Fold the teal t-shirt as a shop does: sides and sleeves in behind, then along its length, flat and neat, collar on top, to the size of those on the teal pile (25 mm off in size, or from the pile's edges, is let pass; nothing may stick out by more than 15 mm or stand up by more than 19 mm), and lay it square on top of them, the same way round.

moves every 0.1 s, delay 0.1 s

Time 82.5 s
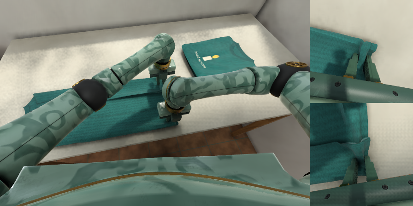C561 R510625298500600500598500517017e582564301 L501627345500600501599500517017e447574296

R497502499 L496503499
R497502499500500500494 L496503499499500500494
R497502499 L495503500
R497503499 L495503500
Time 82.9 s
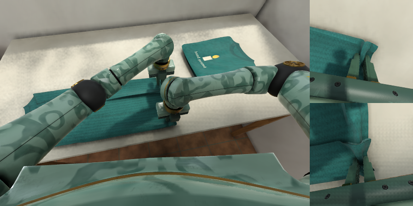C561 R509625298500600500598500517010e581564302 L500627345501600500599499517010e447574296

hold
hold
R499503500499500500495 L498503499500499501495
hold
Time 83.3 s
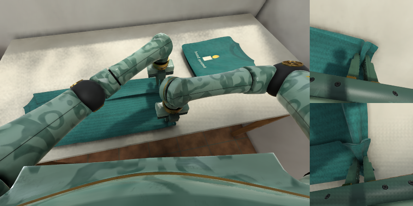C561 R508625298500600500598500517008e580564302 L500627345501600500599499517009e446574296

L498503500
R499503499
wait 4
R499501499 L497501499
R498499499 L496499499
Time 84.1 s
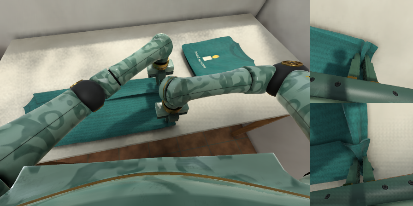C561 R508625298500600500599500517008e580564302 L499627345500600500598500518009e446574296

R496495499 L496495499
R496492499 L495491499
R495489499 L495488499
R495488498 L495488498
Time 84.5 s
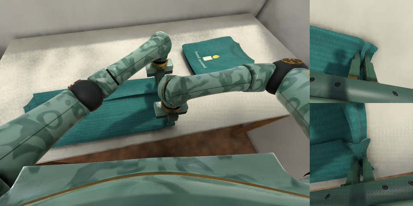C561 R507623297500600500599500517008e579563303 L498624344500600500598500518008e444574296

R494487498 L494487498
R493486499 L493485498
R491484499 L492483498e493498501
R490482498 L491483498
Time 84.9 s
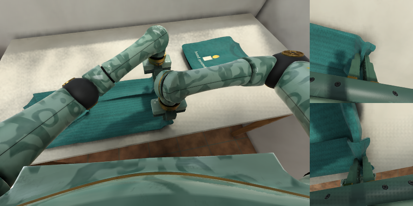C561 R504617297500600500598500517008e576559306 L495618344500600501598500518008e441573298

R490481497 L490482497
R489480497 L489480497
R488479498e488488506 L488479497
R488480498 L488480497
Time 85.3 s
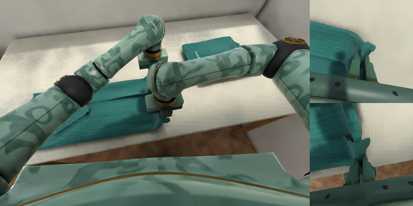C561 R500609296500600500598500517008e571552309 L491610343500600501598500518008e436571299

R488481497 L488481497
R489481497 L489481497
R489481498 L489481498
R488481498 L488481498e482480507
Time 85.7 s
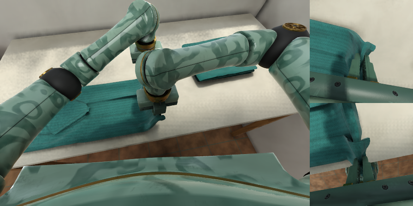C561 R495600295500600500598500517008e565546312 L486602342500600501598500518008e430567301

R487480497 L487480497e481479507
R487480497 L487480497
R487480497 L487480497
R486480497 L486479496
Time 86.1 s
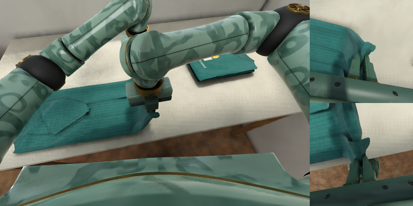C561 R489591294501600500598500517008e557536313 L479592341500600501598500518008e420557304

R486481497 L487481496
R488482497500500501500e489489500 L488482497
R490485498e489492499 L490484498
R492487498e491491499 L491487499e489482501
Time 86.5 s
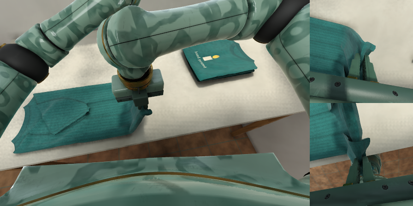C561 R484583293500600500598500517008e553531314 L474585340500600500598500518008e416552305

R494491499e493492499 L494491498e491485500
R496494499e495495499 L496494498
Re498499500
hold
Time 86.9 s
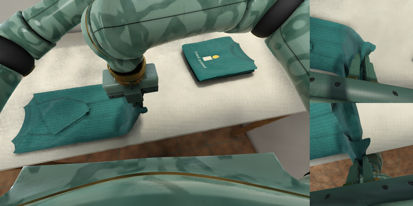C561 R481579293500600500598500517008e550528313 L471581340500600500598500518008e412546305

hold
hold
hold
hold
